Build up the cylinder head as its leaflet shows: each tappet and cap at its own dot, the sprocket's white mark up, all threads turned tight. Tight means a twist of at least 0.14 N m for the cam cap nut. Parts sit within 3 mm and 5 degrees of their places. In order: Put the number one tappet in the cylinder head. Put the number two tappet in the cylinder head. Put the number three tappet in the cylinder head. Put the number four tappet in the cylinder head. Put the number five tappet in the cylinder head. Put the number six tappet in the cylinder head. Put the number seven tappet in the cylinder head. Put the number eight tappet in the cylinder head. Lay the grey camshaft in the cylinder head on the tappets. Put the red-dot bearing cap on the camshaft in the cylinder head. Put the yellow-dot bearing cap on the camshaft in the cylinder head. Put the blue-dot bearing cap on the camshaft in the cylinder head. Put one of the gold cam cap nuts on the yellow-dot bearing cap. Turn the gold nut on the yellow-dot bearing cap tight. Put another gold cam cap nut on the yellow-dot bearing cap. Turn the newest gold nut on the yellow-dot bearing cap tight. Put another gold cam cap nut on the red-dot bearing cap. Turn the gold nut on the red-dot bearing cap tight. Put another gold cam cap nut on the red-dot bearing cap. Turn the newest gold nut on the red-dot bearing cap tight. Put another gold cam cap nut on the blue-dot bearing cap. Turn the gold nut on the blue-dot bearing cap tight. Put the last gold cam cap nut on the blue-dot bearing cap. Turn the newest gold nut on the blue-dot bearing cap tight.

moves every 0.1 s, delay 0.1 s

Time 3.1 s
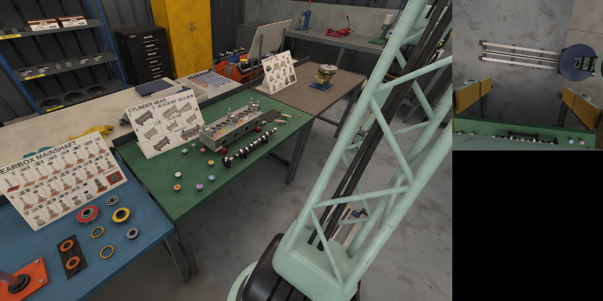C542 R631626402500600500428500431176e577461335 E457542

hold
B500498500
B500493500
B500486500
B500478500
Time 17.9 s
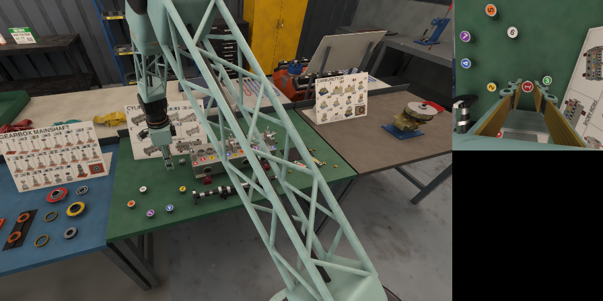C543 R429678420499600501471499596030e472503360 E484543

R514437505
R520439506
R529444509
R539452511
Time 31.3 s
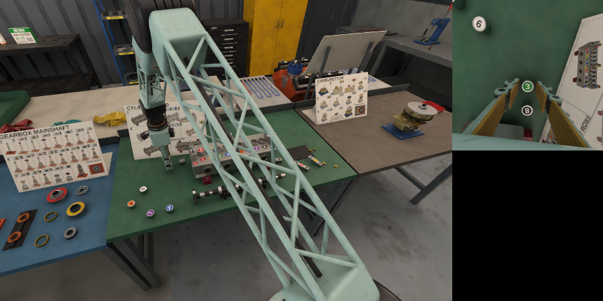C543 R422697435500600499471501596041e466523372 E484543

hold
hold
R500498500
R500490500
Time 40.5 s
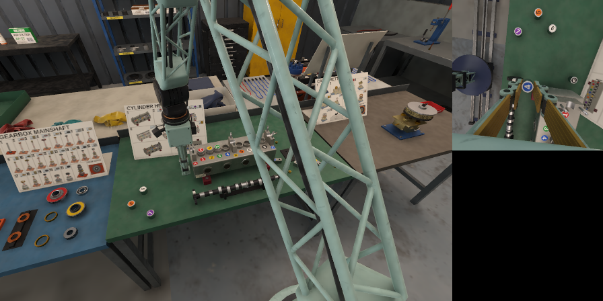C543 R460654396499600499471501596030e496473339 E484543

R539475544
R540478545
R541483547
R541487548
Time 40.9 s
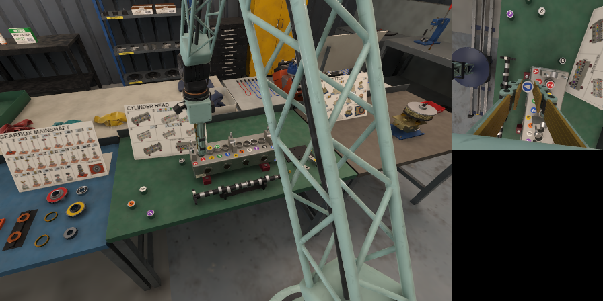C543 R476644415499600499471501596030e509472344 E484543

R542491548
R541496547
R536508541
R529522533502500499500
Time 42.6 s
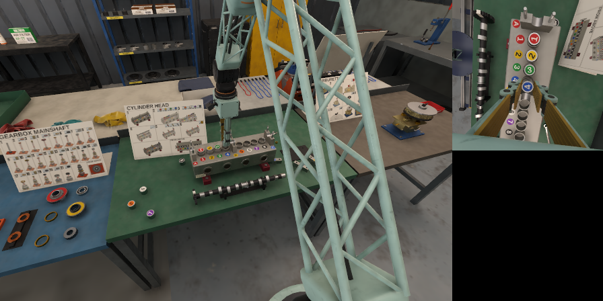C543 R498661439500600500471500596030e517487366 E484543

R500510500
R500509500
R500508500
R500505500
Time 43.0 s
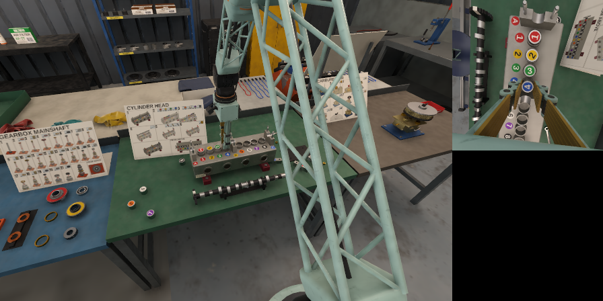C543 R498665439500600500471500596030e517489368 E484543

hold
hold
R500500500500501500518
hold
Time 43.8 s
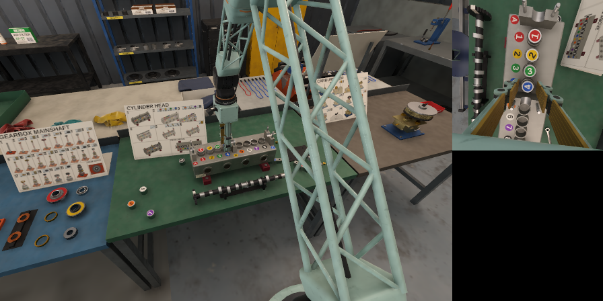C543 R498667439500600500472500596049e517490368 E484543

R498471499
R496457498
R485456490
R468467479
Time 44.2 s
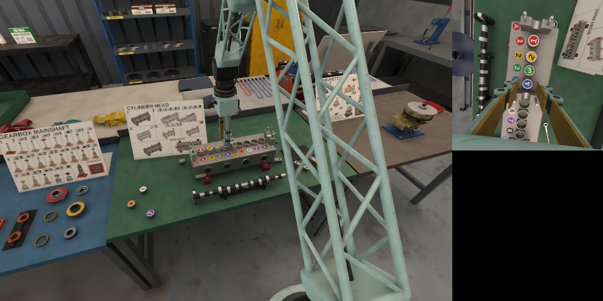C543 R497655439500600501472499596048e518483362 E484543

R453482471
R447493468
R446500467
R445502466
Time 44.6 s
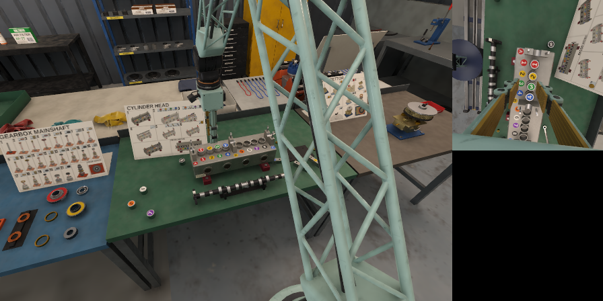C543 R477645427500600501472499596049e506476349 E484543

R445503466
R445505466
R446509466
R447513466
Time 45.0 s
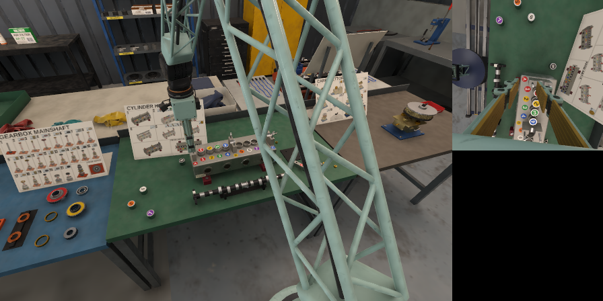C543 R454647412501600501472499596048e492476341 E484543

R447517467
R448522468
R450525469
R451528469
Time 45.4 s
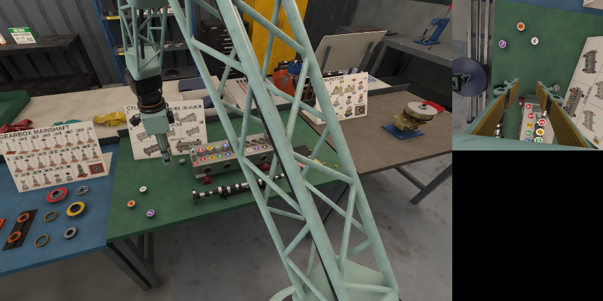C543 R431654398502600501472500596048e477481338 E484543

R451531470
R451531470
R452531470
R452532470
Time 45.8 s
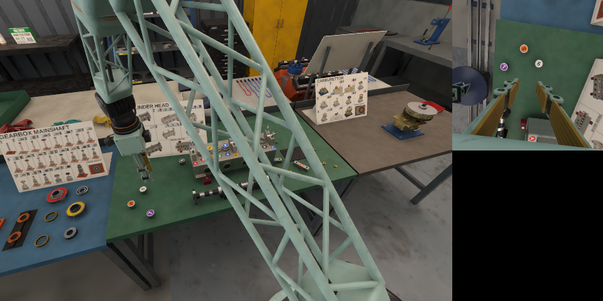C543 R411667385502600501472500596048e460490335 E484543

R456534473
R464538478
R476536485
R488530493
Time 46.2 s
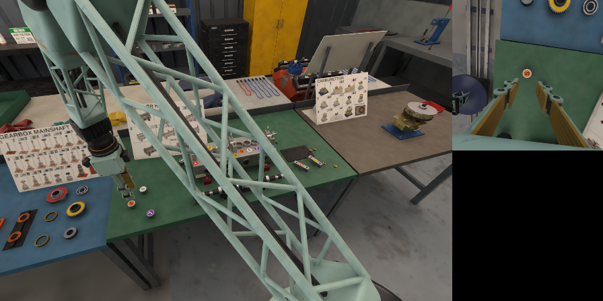C543 R394682375502600500472500596048e445502333 E484543

R497518497
R500508499
R500502500
hold
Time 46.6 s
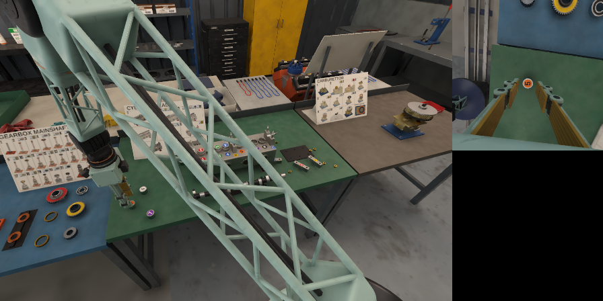C543 R392688373501600500472500596048e443505334 E484543

hold
hold
R500508500
R500516501
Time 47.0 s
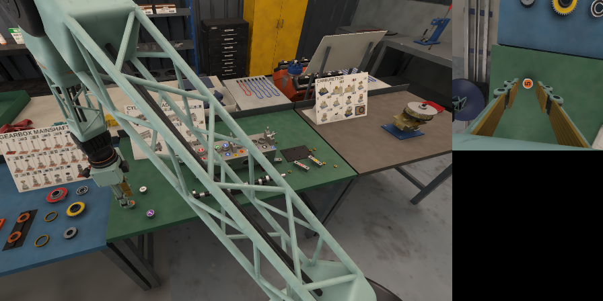C543 R392688374500600500472500596048e443505334 E484543

R500520501
R501518500500500500472
R501510500
R500504500
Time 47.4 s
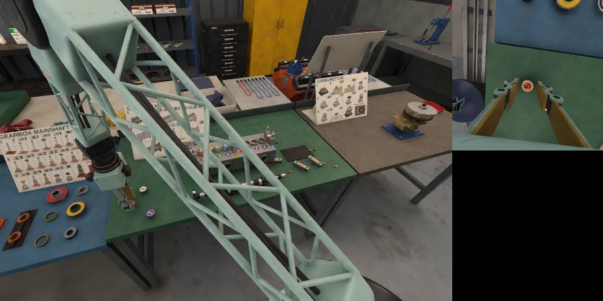C543 R392696374500600500472500596048e440511337 E484543

hold
R500500500
hold
hold
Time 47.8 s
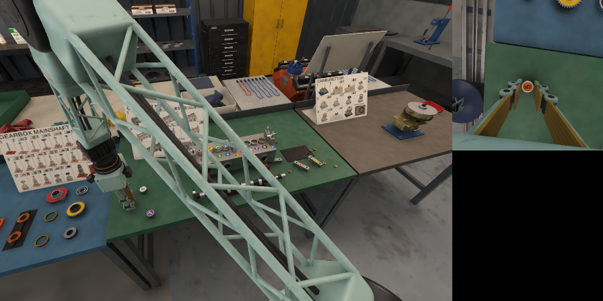C543 R392697374500600500472500596030e440511337 E484543

hold
R500498500
R500490500
R500478500
R502462501
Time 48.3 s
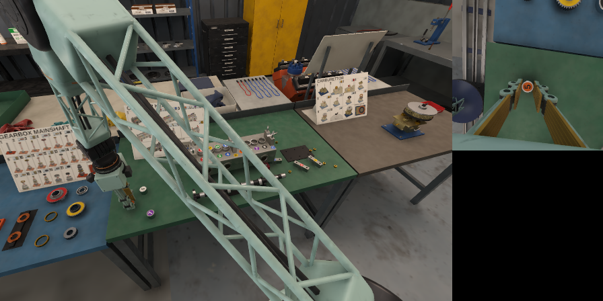C543 R392695374500600500472500596030e441509336 E484543

R505450503
R518447510
R532453518
R543462525
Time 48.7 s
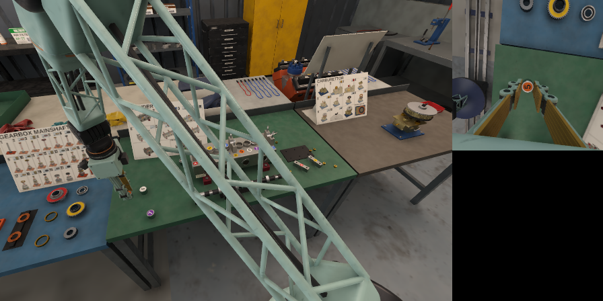C543 R395676376499600501472499596030e451496332 E484543

R549468528
R552471530
R552471530
R552471529
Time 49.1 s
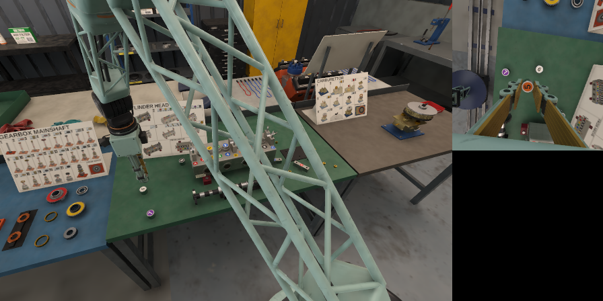C543 R418659389498600500472499596030e473482335 E484543

R552473529
R553476530
R554479531
R556483532
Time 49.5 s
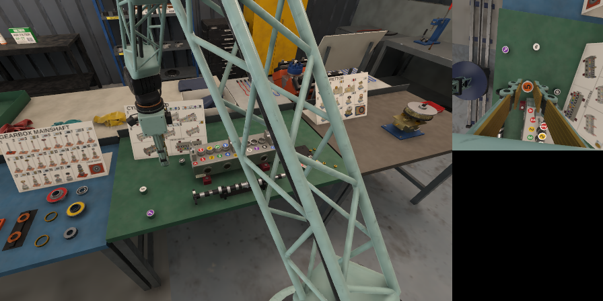C543 R437649400498600500472499596030e486476337 E484543

R556485532
R557489533
R557494533
R557497533
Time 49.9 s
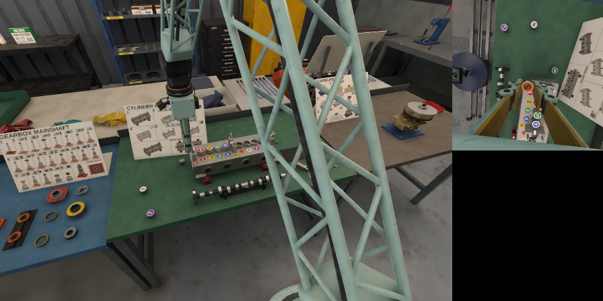C543 R464642415498600499472500596030e504473343 E484543

R558499533
R558500533
R558501533
R558500533
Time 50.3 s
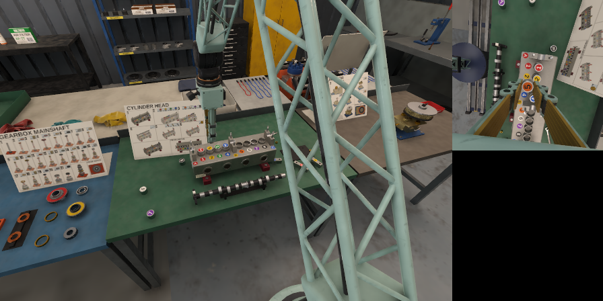C543 R485641427498600499472500596030e514474349 E484543

R557502532
R551509529
R542520524
R526532516
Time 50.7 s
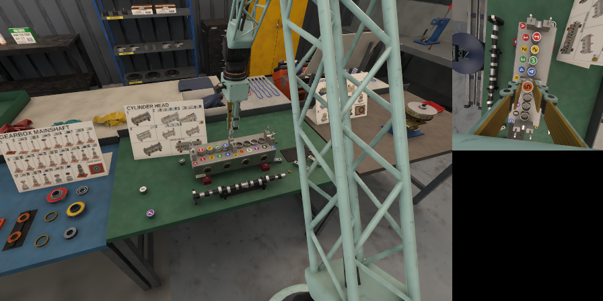C543 R511644442498600499472501596030e528479360 E484543

R512539507
R504536502
R501527500
R500513499
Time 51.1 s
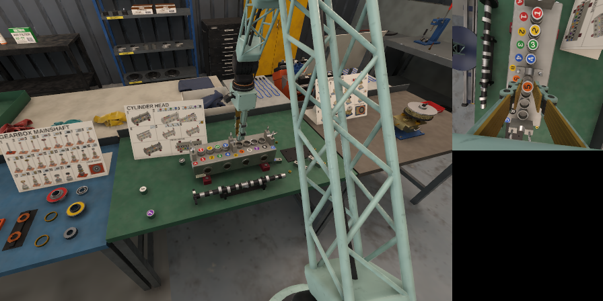C543 R516657445499600499472501596030e529485366 E484543

hold
R500500500
hold
R500501500
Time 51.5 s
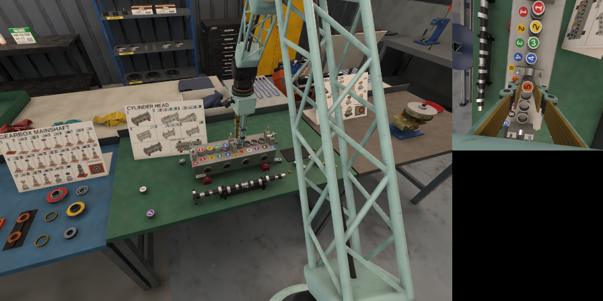C543 R516660445500600500472500596030e528487368 E484543

hold
R500502500
R500506500
R500509500
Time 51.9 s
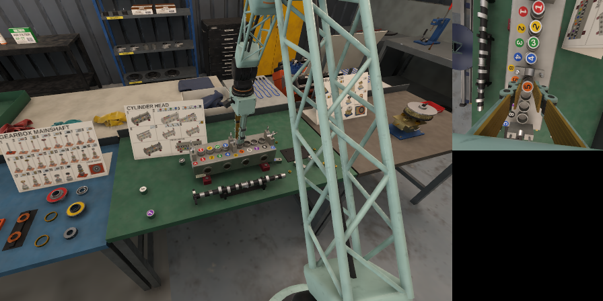C543 R516661445500600500472500596030e528487368 E484543

R500510500
R500510500
R500509500
R500506500
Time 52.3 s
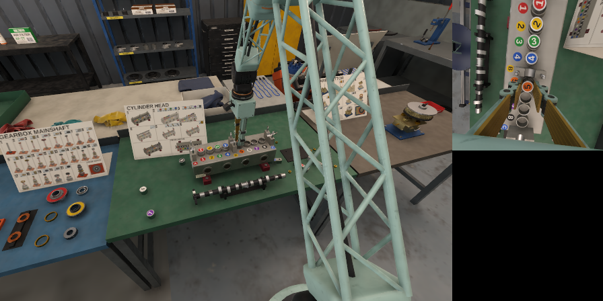C543 R516665445500600500472500596030e528489370 E484543

hold
R500501499
hold
R500500500
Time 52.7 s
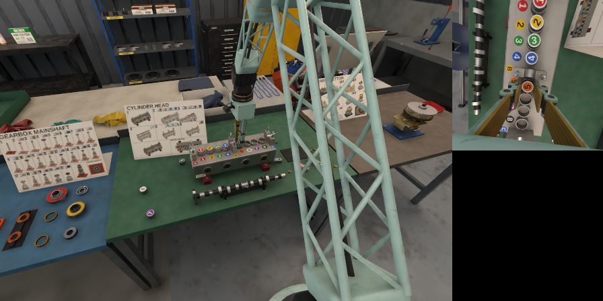C543 R516667445500600500472500596030e528490371 E484543

R500500500500500500518
hold
hold
hold
hold
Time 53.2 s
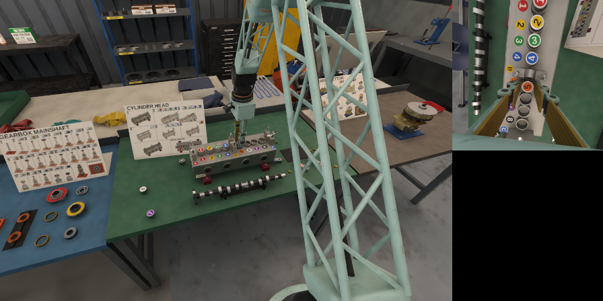C543 R516667445500600500472500596043e528490371 E484543

hold
R500495500
R500485500
R498470499
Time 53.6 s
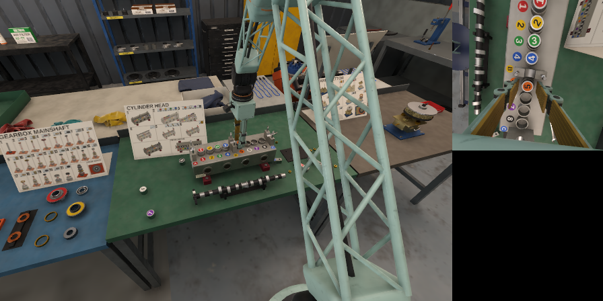C543 R516665444500600500472500596048e528490371 E484543

R494455498
R481455492
R463467484
R447483478
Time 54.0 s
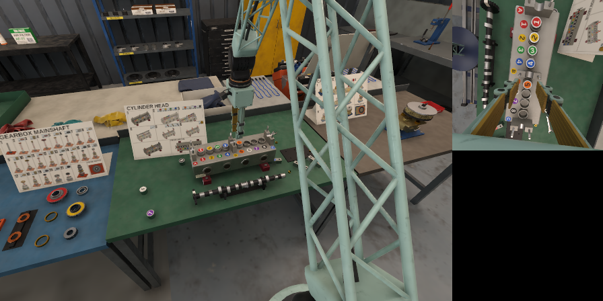C543 R510648442500600501472499596048e527481361 E484543

R440494475
R439499473
R439501473
R440500474
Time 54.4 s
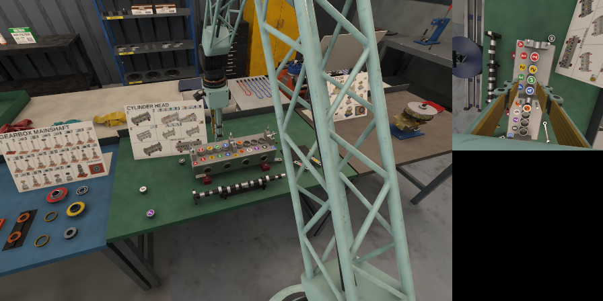C543 R482645430501600501472499596048e510477351 E484543

R440500474
R439501473
R439504473
R440510474
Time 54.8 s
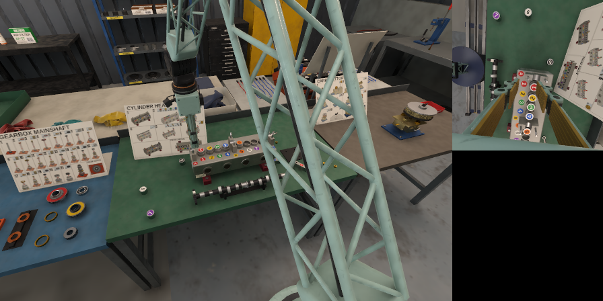C543 R460645420502600501472499596048e500477347 E484543

R440515475
R442521475
R444526476
R447532477
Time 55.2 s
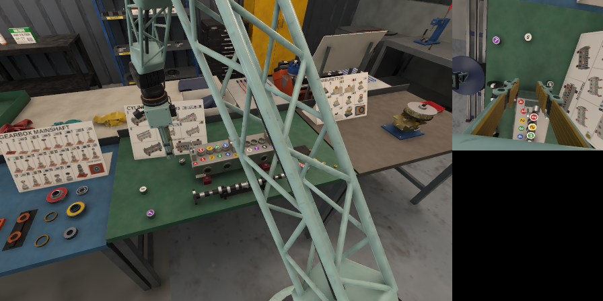C543 R432654408502600501472500596048e479483343 E484543

R449536478
R451539478
R451541479
R455543481
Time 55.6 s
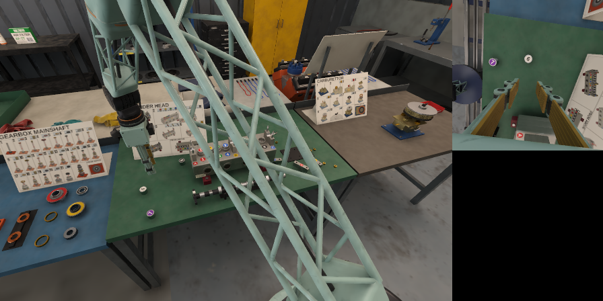C543 R413667400502600500472500596048e466492343 E484543

R464545484
R476541490
R488532495
R496519498
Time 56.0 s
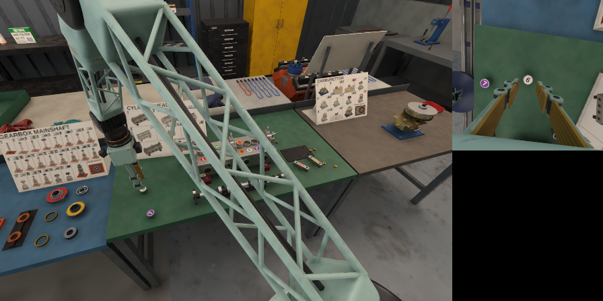C543 R400685394502600500472501596048e452505344 E484543

R499508500
hold
hold
hold
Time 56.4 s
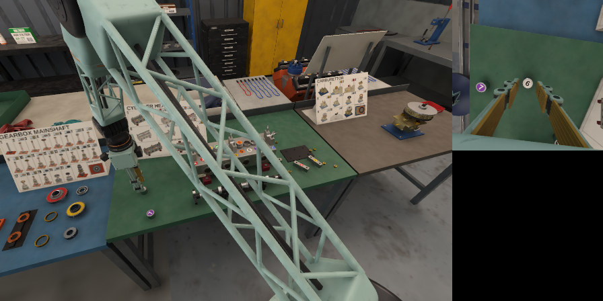C543 R399688393500600500472500596048e450508346 E484543

R500509500
R500517500
R500521501
R501518500500500500472
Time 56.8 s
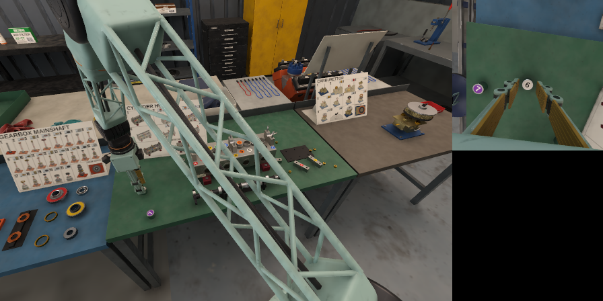C543 R399693393500600500472500596048e449510347 E484543

R500510500
hold
R500499500
hold
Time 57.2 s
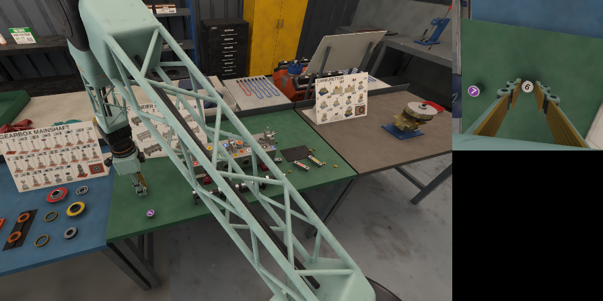C543 R399696394500600500472500596031e447514349 E484543

hold
hold
hold
R500499500
R500491500
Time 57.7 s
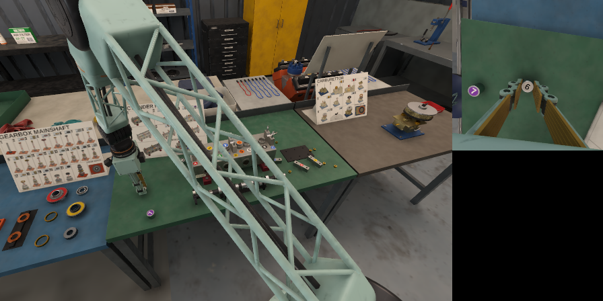C543 R399696394500600500472500596030e447514349 E484543

R500479500
R502462500
R506450502
R517446507
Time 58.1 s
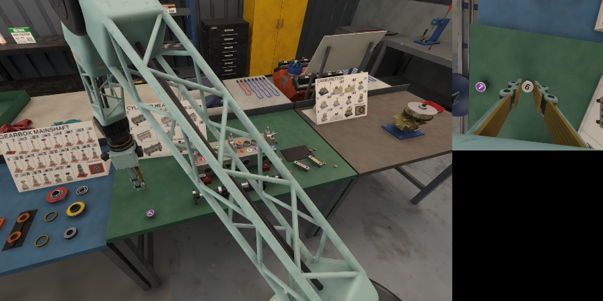C543 R400682394499600501472499596030e453503344 E484543

R529449513
R540455518
R547459520
R549463522499500499500
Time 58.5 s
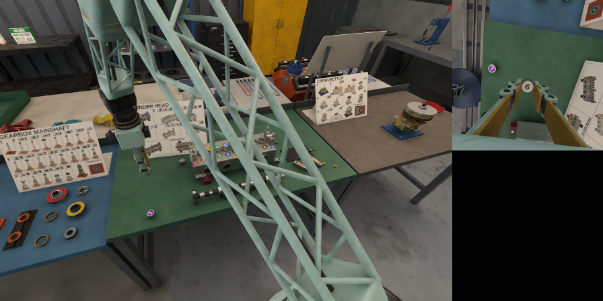C543 R416662401498600501472499596030e469489342 E484543

R550464522
R552468522
R554471523
R556477524
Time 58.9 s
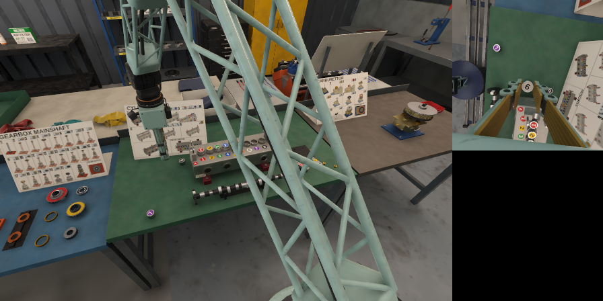C543 R435649409498600500472499596030e482481342 E484543

R558482525
R559487526
R560491526
R560496526
